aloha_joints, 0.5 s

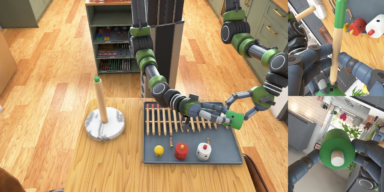R joints 4 11 85 119 -24 128, 718 -109 1212, 60 80 -7, -70 49 -52, 42, tips 0 -29 144, 12 30 146, -12 30 146. L joints -9 33 73 27 -83 -117, 658 -39 1160, -19 -85 -49, 68 24 -69, 5, tips 0 11 144, 12 -11 146, -12 -12 146. Torso joints 816. Base. Camera 1083 -509 1762, -68 23 -69, 31 95 0
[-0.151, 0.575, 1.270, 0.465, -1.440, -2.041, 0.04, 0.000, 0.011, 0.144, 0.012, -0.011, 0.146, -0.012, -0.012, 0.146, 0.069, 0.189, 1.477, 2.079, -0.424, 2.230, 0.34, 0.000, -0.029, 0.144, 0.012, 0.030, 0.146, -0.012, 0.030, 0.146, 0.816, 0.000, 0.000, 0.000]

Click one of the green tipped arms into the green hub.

[-0.155, 0.589, 1.256, 0.476, -1.419, -2.023, 0.00, 0.000, -0.014, 0.130, 0.012, 0.011, 0.135, -0.012, 0.012, 0.133, 0.069, 0.189, 1.478, 2.079, -0.424, 2.231, 0.22, 0.000, 0.000, 0.134, 0.012, 0.004, 0.137, -0.012, 0.004, 0.138, 0.816, 0.000, 0.000, 0.000]
